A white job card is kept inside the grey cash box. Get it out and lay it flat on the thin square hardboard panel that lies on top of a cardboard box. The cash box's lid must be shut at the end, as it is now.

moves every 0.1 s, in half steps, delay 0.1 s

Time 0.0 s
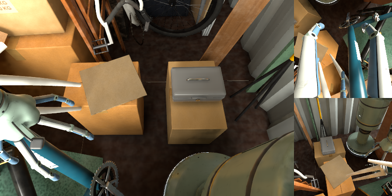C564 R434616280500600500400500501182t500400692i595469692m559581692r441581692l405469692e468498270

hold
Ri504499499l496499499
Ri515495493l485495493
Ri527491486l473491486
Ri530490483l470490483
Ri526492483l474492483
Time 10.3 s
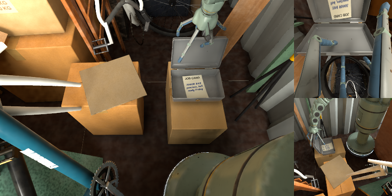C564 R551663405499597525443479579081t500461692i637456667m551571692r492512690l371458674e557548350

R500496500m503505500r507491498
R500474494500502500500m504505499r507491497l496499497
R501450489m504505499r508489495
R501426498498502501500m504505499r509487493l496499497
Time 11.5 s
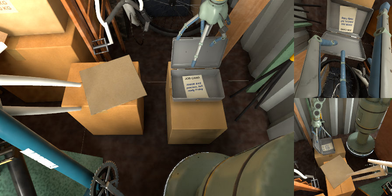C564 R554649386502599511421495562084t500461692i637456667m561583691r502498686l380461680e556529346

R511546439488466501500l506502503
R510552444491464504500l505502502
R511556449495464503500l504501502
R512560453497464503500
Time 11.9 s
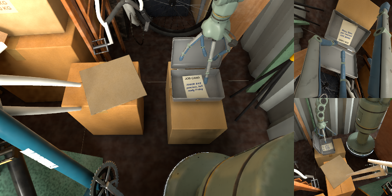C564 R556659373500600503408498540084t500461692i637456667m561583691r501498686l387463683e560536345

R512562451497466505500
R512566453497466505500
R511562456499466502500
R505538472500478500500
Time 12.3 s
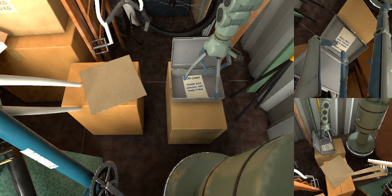C564 R559673363497600500401497515084t500461692i637456667m561583691r501498686l388464684e565546343

R502512491
hold
hold
R509532481501500502500
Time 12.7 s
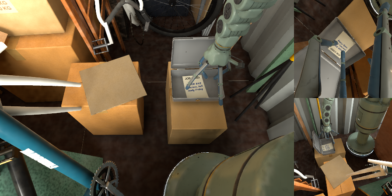C564 R559676361497600500400497509084t500461692i637456667m561583691r501498686l388464684e565548343

R517566462
R518580458
R514576467501500502500
R507574480
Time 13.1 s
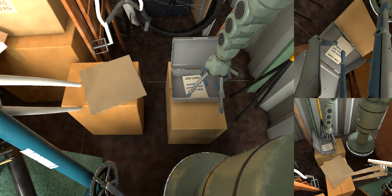C564 R562689354495600500400495509084t500461692i637455667m561583691r501498686l388464684e570561341

R504570491
R501562496
R502552499
R499540496
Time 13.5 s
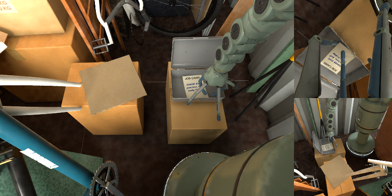C564 R563703352495600499401495509084t500461692i637455667m561583691r501498686l388464684e571575339

R501526502
R500514500
R499506498
hold
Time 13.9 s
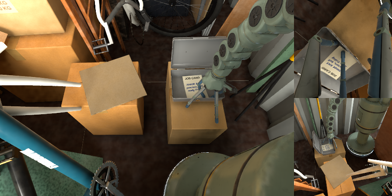C564 R563708352495600500401495509084t500461692i637455667m561583691r501498686l388464684e571579338

hold
Rt500513500
Rt500509502
Rt500509502
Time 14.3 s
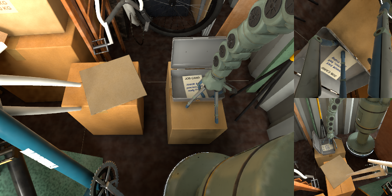C564 R563708352495600500400495509079t500468692i637455667m561583691r501498686l388464684e571579338

Rt500511500
Rt500512500
Rt500513499
Rt500514498
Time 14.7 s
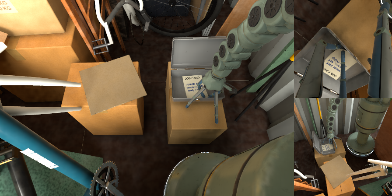C564 R563708352495600500400495509070t500482693i637455667m561583691r501498686l388464684e571579338

Rt500516496
Rt500514496
Rt500511497
Rt500509497
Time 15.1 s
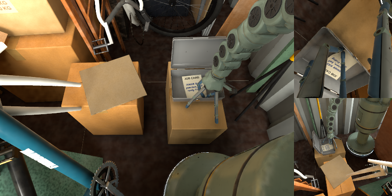C564 R563708352495600500400495509063t500491692i637455667m561583691r500500687l388464684e571579338

hold
hold
R499488502
R498470507
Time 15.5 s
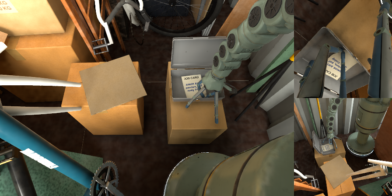C564 R563707352495600500400495509063t500491693i637455667m561583691r500501687l388464684e571578338

R496456509502498499500
R495450514501494498500
R492446517501496496500
R488442518500500494500
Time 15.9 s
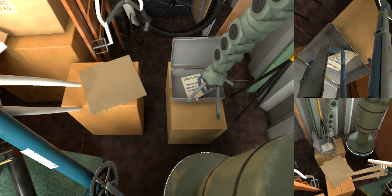C564 R562697355496600502400496506063t500491693i637455667m561583691r499501687l388464684e568567341

R488434524500508494500
R488432524498514494500
R486428524499520496500
R483426523499522498500
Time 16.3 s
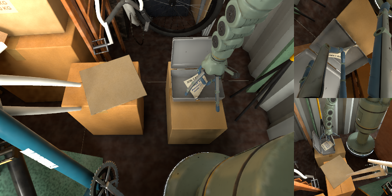C564 R559682360500600503401500515063t500491693i637455667m561583691r499501687l388464684e561553343

R481420522500522500500
R477420514501520502500
R474416511502514501500
R470414506502508501500
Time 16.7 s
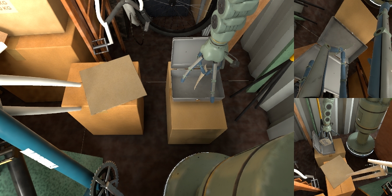C564 R555665363500600505404499529063t500491693i637455667m561583691r499501687l388464684e556537343

R468412504502502501500
R468416504503498503500
R476440504502496501500
R490474503
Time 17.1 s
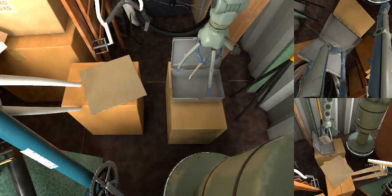C564 R548648364499600508404496529063t500491693i637455667m561583691r499501687l388464684e551521339

hold
hold
R500500500
hold
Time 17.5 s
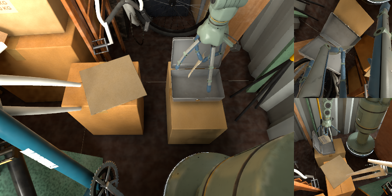C564 R548648364499600508404497528063t500491693i637455667m561583691r499501687l388464684e550520339

hold
hold
hold
hold
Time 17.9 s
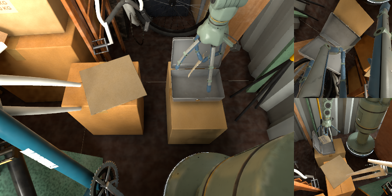C564 R548648364499600508404497528063t500491693i637455667m561583691r499501687l388464684e550520339

hold
hold
hold
R458480499502496501500
R417462497503494503500
